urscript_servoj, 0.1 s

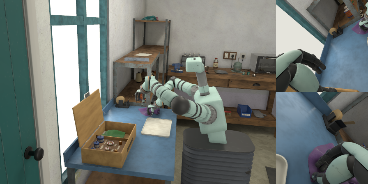R joints 90 76 -86 135 86 -124 162, 488 -278 14, 8 -16 -98, 79 -59 16, 11, tips 12 28 104, 18 51 105, 3 51 105. L joints 125 87 -82 116 127 -58 24, 512 140 262, 12 -14 -98, -63 75 -18, 43, tips 13 -12 104, 18 -67 105, 4 -67 105. Torso joints 130. Base. Camera 291 1589 758, 16 -95 -28, -98 -17 3
servoj([1.5792, 1.3244, -1.4960, 2.3530, 1.4998, -2.1713, 2.8300]) # right
rq_move(221) # right
set_thumb([0.012, 0.028, 0.104]) # right
set_index([0.018, 0.051, 0.105]) # right
set_middle([0.003, 0.051, 0.105]) # right
servoj([2.1897, 1.5200, -1.4345, 2.0250, 2.2119, -1.0060, 0.4254]) # left
rq_move(119) # left
set_thumb([0.013, -0.012, 0.104]) # left
set_index([0.018, -0.067, 0.105]) # left
set_middle([0.004, -0.067, 0.105]) # left
set_torso([0.130])
set_base([0.000, 0.000, 0.0000])

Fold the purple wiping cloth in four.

servoj([1.5734, 1.3300, -1.4890, 2.3423, 1.4932, -2.1493, 2.8023]) # right
rq_move(188) # right
set_thumb([0.013, 0.020, 0.104]) # right
set_index([0.018, 0.055, 0.105]) # right
set_middle([0.003, 0.055, 0.105]) # right
servoj([2.1903, 1.5195, -1.4342, 2.0243, 2.2125, -1.0069, 0.4256]) # left
rq_move(118) # left
set_thumb([0.012, -0.012, 0.104]) # left
set_base([0.000, 0.000, -0.0001])
